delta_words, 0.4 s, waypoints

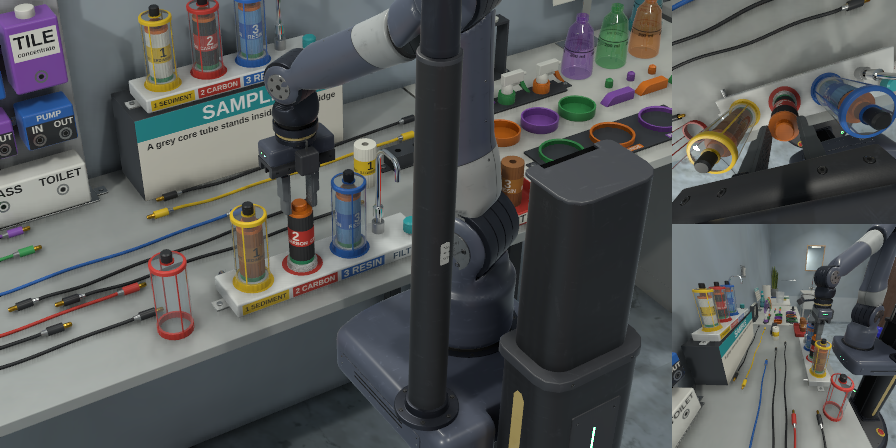R -78 998 1474, 0 100 1, 87 0 49, 35. Base. Camera 1949, -1 58 82, 100 2 0

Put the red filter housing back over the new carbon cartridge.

R up 5 away 1 tipaway 0 open 5 B500500500
